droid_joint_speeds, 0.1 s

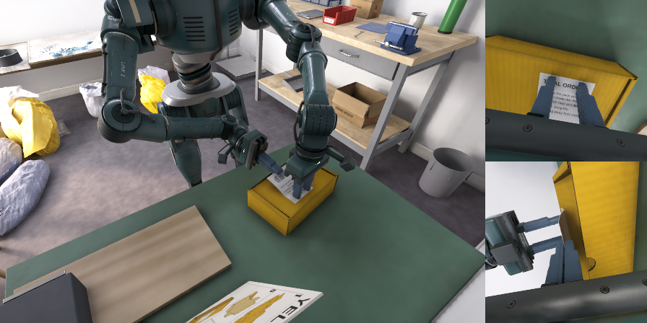R joints 59 26 -109 105 150 77 18, 503 -32 84, 96 19 -21, -20 -5 -98, 0. L joints 80 -10 -94 29 -92 80 -130, 587 -17 78, 0 -1 -100, 19 -98 1, 30. Torso joints 441. Base. Camera 890 -380 580, -63 39 -67, 54 84 -1

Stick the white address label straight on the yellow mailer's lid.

[0.00, -0.01, 0.00, 0.00, 0.01, 0.00, 0.00, 0.86, -0.01, 0.00, 0.00, 0.00, 0.00, -0.01, -0.01, 0.73, -0.001, 0.000, 0.000, 0.00]
